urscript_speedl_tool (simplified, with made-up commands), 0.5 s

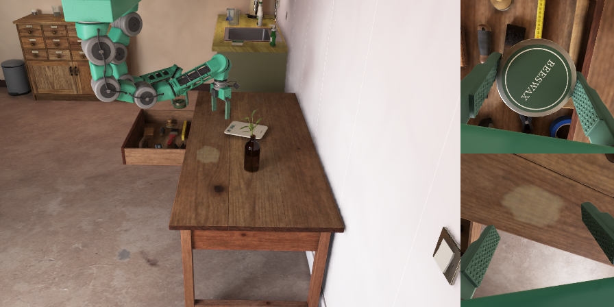R -35 789 1804, 0 100 2, 58 2 -82, 104. L -304 972 2361, 3 94 35, 99 0 -11, 83. Base. Camera 1753, 1 49 87, 100 -1 0

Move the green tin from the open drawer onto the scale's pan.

right: speedl(in_tool([0.000, 0.000, 0.000, 0.00, 0.00, 0.00]), a=5)
right: rq_move(0)
left: speedl(in_tool([-0.080, 0.208, -0.087, -0.16, -0.02, 0.46]), a=5)
left: rq_move(73)
set_base([0.000, 0.000, 0.000])
